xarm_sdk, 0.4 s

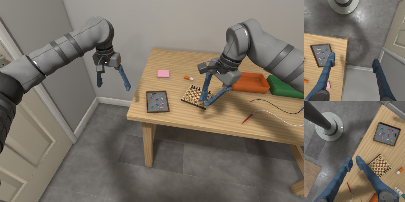R 563 -96 196, -3 16 -99, 76 64 9, 11. L 603 306 166, 3 -1 -100, -2 100 -1, 124. Camera 99 17 629, 68 15 -71, 21 -98 0
right.set_servo_cartesian([563.0, -96.3, 196.3, 175.0, -8.2, 130.9])
right.set_gripper_position(75)
left.set_servo_cartesian([603.0, 306.4, 166.0, -179.6, 1.6, -178.9])
left.set_gripper_position(850)

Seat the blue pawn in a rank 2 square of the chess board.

right.set_servo_cartesian([563.2, -96.1, 196.8, 187.3, -16.5, 71.2])
left.set_servo_cartesian([627.1, 272.5, 155.1, -179.4, 3.1, -178.9])
